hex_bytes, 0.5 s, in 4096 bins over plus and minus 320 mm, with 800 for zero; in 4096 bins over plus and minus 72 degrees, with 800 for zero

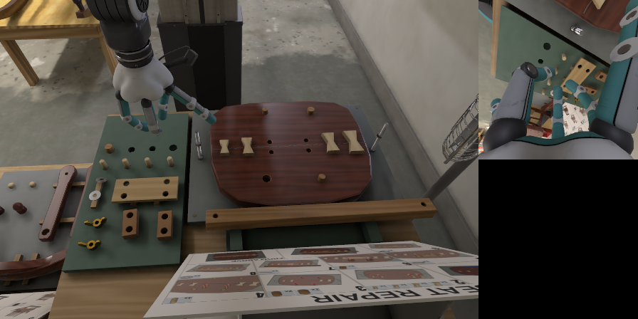R -172 445 446, 1 100 0, -38 0 -92, 27, tips 0 -22 147, 112 -36 129, 13 17 146, -13 17 147, -113 -36 129. Base. Camera 1435, 0 79 61, 100 -1 0

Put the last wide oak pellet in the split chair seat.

51788A8EC8057FB7DCD4B800800800800800800800800800800800800800800800800800800
